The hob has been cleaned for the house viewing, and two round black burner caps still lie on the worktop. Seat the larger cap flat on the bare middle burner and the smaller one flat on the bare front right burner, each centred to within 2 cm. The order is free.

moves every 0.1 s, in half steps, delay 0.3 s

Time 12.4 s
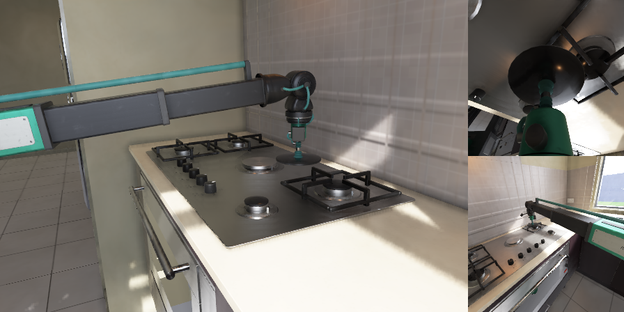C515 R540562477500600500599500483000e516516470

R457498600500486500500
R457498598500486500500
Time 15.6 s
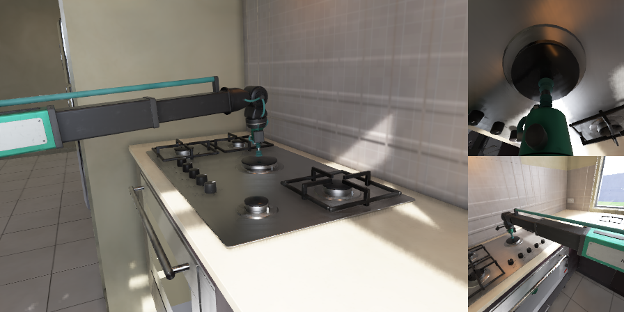C515 R518571528510599506599489508040e491524513

R474440486516500469500
R468442482518500468500
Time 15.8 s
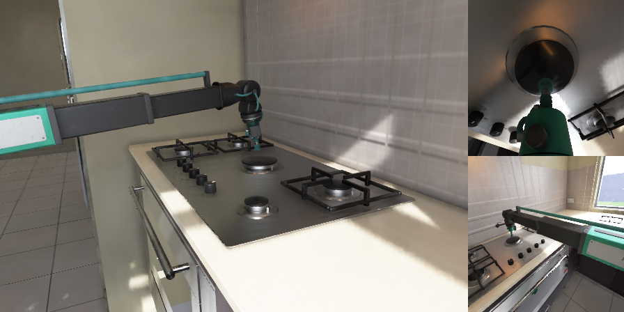C515 R517565527521597512597478507040e484520509

R463446479518500468500
R460452478518500468500
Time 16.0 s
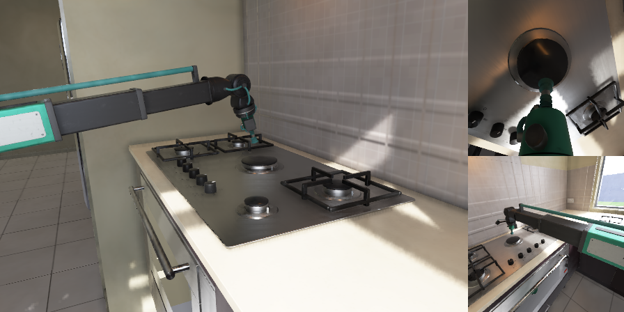C515 R514558526532593518594466505040e476516505

R460458478518500468500
R463466479518500468500
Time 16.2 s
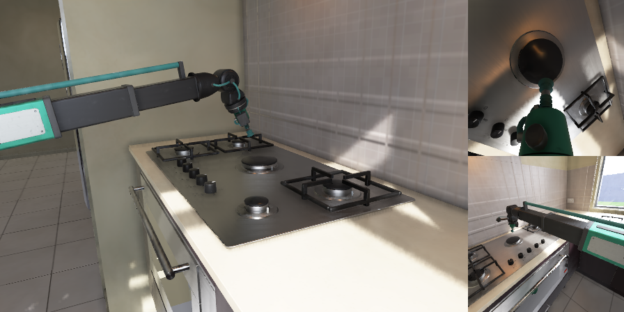C515 R511554524540589522591458503040e472514503

R465474481516500469500
R471480485515500471500
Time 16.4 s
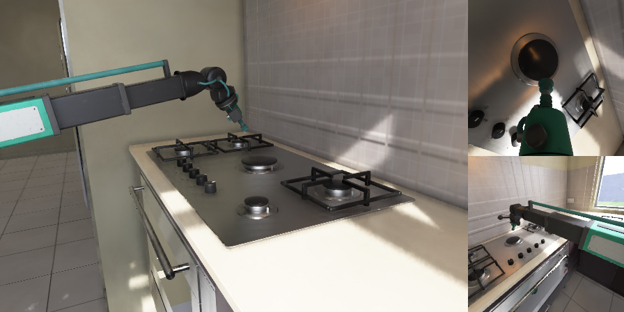C515 R507549522551582528585447500040e463513498

R479484488513500476500
R489490493510500486500
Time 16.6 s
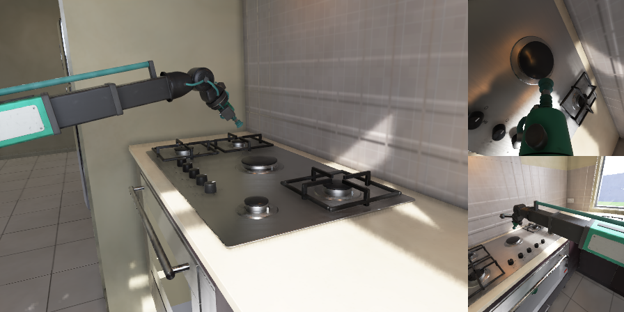C515 R503545520560573533578438496040e454513493

hold
R500500500
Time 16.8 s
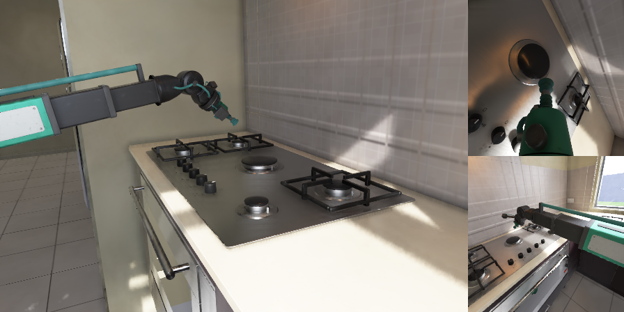C515 R499543518568563537570429492040e445516488

hold
hold
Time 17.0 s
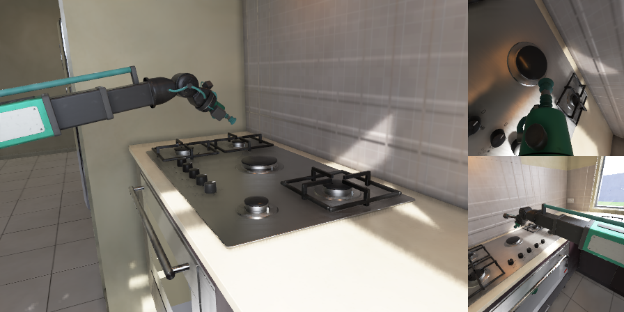C515 R499542517569561539569428490040e444516487

hold
hold
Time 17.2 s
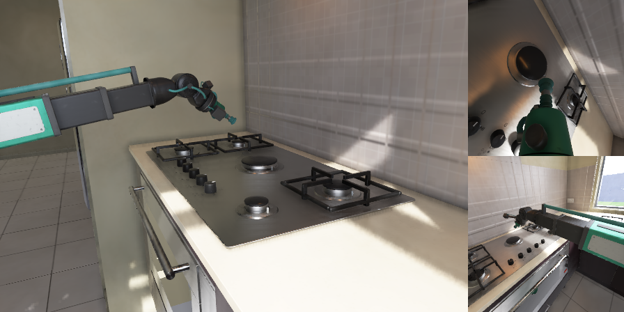C515 R499542517569561539569428490040e444516487

hold
hold
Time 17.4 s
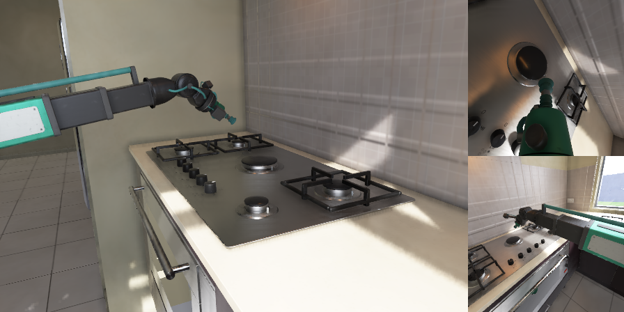C515 R499542517569561539569428490040e444516487

hold
hold
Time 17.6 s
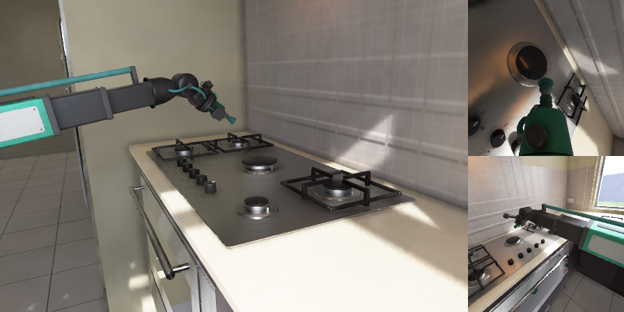C515 R499542517569561539569428490040e444516487

hold
hold
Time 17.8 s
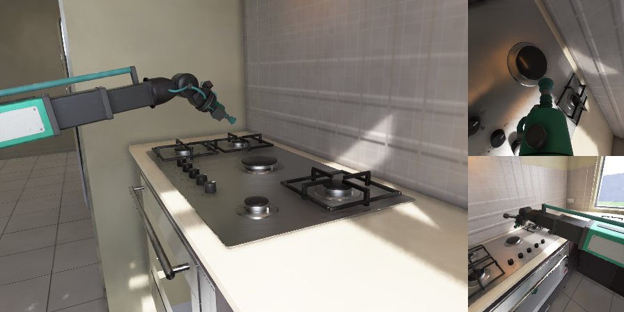C515 R499542517569561539569428490040e444516487

done
